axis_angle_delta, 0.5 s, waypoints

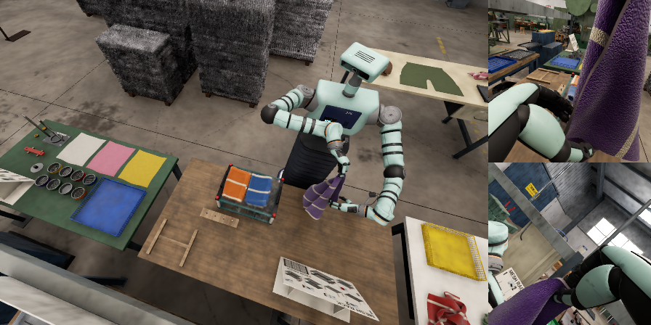R 477 16 1371, 52 24 -82, 74 35 57, 0, tips 14 31 106, 16 43 106, 3 42 105. L 496 70 1182, -65 -45 -62, -57 82 0, 42, tips 13 -12 104, 18 -66 105, 3 -66 105. Base. Camera 1005 -280 2125, -51 -14 -85, -31 95 2

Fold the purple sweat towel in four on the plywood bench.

right position: 0.0 0.0 0.0; thumb: 0.1 2.5 -1.1; index: 0.0 -1.6 -0.7; middle: 0.1 -0.7 -0.4
left gripper: 2.7; thumb: 0.0 -0.7 0.0; index: 0.0 0.9 0.0; middle: 0.0 0.9 0.0
base: 0.0 0.0 0.0
